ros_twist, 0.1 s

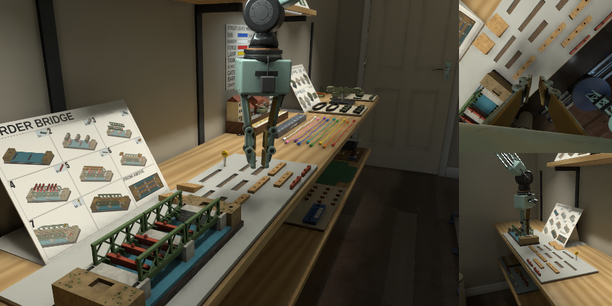R 817 180 147, 1 2 -100, -82 -58 -2, 21. Camera 490 1019 430, 42 -86 -29, -90 -44 0

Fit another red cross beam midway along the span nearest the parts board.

twist: {linear: {x: -0.057, y: -0.267, z: -0.022}, angular: {x: 0.00, y: -0.02, z: -0.89}}
gripper: {position: 0.021}
